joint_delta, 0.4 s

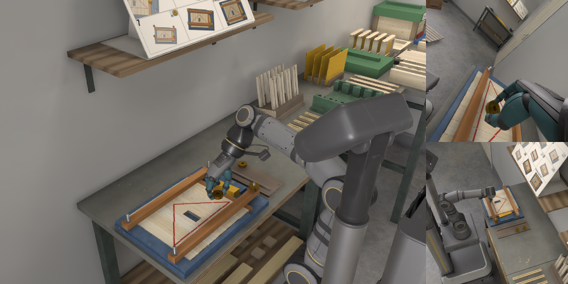R joints -1 -19 -14 107 32 87 -85, 330 28 115, 0 0 -100, 30 95 0, 12, tips 12 22 104, 13 57 105, 6 38 53. Torso joints 265. Base. Camera -221 674 807, 56 -64 -53, -75 -66 -1

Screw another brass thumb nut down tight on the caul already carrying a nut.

R407551587460534516470488t502519494i503481494m500500500
